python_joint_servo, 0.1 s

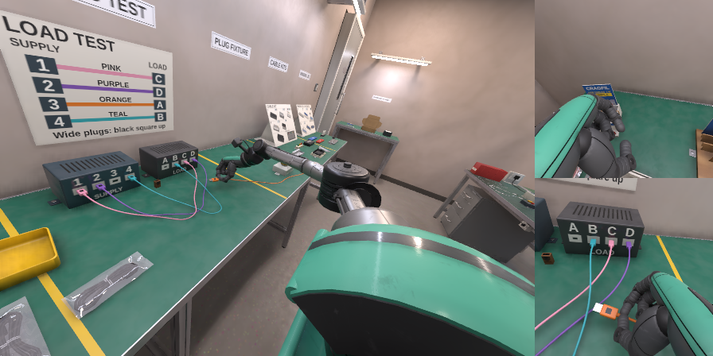R joints 95 77 -91 56 125 -46 -6, 596 -583 34, 15 44 -89, 94 -35 -1, 0, tips 18 39 107, 19 51 108, 6 45 63, -10 42 56, -22 42 51. L joints 101 69 -46 107 70 -98 76, 547 329 322, 26 -33 -91, -78 -63 1, 4, tips 17 -33 107, 18 -61 107, 6 -43 74, -10 -40 66, -22 -39 59. Torso joints 156. Base. Head -59 21. Camera 158 -80 423, 38 -81 -46, -83 -51 21
right.servo_j([1.662, 1.349, -1.582, 0.985, 2.185, -0.806, -0.111])
right.gripper.move(0.000)
right.move_thumb(0.018, 0.039, 0.107)
right.move_index(0.019, 0.051, 0.108)
right.move_middle(0.006, 0.045, 0.063)
right.move_ring(-0.010, 0.042, 0.056)
right.move_little(-0.022, 0.042, 0.051)
left.servo_j([1.763, 1.203, -0.794, 1.872, 1.228, -1.713, 1.322])
left.gripper.move(0.004)
left.move_thumb(0.017, -0.033, 0.107)
left.move_index(0.018, -0.061, 0.107)
left.move_middle(0.006, -0.043, 0.074)
left.move_ring(-0.010, -0.040, 0.066)
left.move_little(-0.022, -0.039, 0.059)
torso.move(0.156)
base.move(0.000, 0.000, 0.000)
head.move(-1.036, 0.359)

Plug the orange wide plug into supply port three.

right.move_thumb(0.019, 0.048, 0.101)
right.move_index(0.021, 0.041, 0.102)
right.move_middle(0.006, 0.044, 0.063)
right.move_ring(-0.010, 0.043, 0.056)
right.move_little(-0.021, 0.041, 0.051)
left.move_thumb(0.017, -0.032, 0.107)
left.move_little(-0.021, -0.040, 0.059)
